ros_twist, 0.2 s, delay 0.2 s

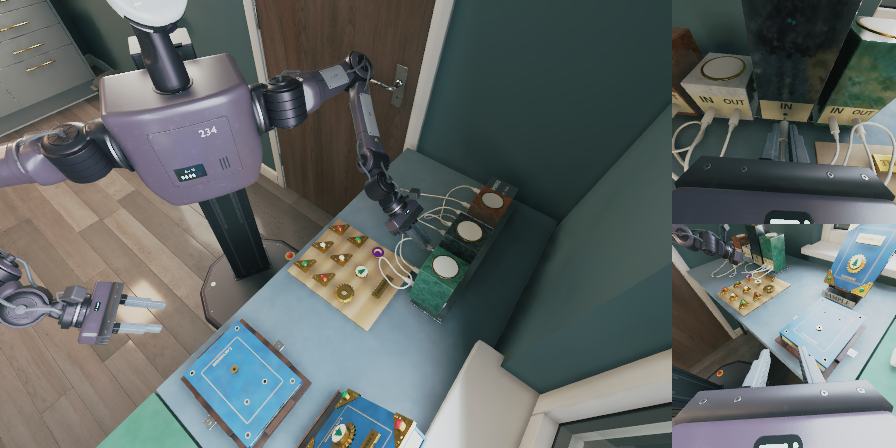R 384 -191 167, 22 79 -58, 96 -27 0, 40. L 402 493 54, 74 37 -56, 45 -89 0, 12. Base. Camera 769 46 835, -54 25 -80, 41 91 0

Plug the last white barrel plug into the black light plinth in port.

right_twist: {linear: {x: 0.000, y: 0.000, z: 0.000}, angular: {x: 0.00, y: 0.00, z: 0.00}}
right_gripper: {position: 0.040}
left_twist: {linear: {x: 0.002, y: 0.004, z: 0.000}, angular: {x: 0.00, y: 0.00, z: 0.00}}
left_gripper: {position: 0.000}
cmd_vel: {linear: {x: 0.000, y: 0.000}, angular: {z: 0.00}}
